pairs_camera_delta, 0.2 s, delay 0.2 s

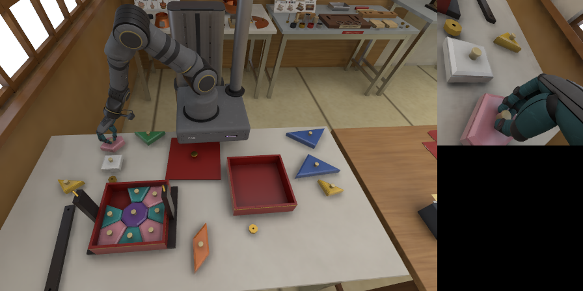R -457 -23 924, -4 64 77, -74 50 -45, 7, tips 13 27 104, 20 47 105, 5 47 105. Base. Camera 754, 4 -64 -77

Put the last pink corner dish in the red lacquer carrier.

position x=-1 y=-7 z=-9 grip=-7 thumb thumb_x=+1 thumb_y=+7 thumb_z=-2 index index_x=-1 index_y=-5 index_z=-1 middle middle_x=+0 middle_y=-4 middle_z=-1 | base forward=+0 left=+0 turn_left=+0.0
